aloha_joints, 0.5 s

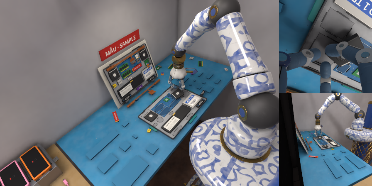R joints 41 49 16 96 -20 38 -104, 490 -239 44, -1 0 -100, -1 100 0, 17, tips 0 -17 143, 17 -2 141, -12 7 142. Torso joints 579. Base. Camera 40 474 775, 56 -49 -67, -73 -67 -12
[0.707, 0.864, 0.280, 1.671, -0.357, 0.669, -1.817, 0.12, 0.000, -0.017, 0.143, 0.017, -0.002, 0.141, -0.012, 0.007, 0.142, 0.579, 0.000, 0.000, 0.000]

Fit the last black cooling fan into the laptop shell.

[0.677, 0.853, 0.273, 1.683, -0.356, 0.699, -1.790, 0.46, 0.000, -0.040, 0.147, 0.043, 0.026, 0.147, -0.034, 0.020, 0.147, 0.579, 0.000, 0.000, 0.000]
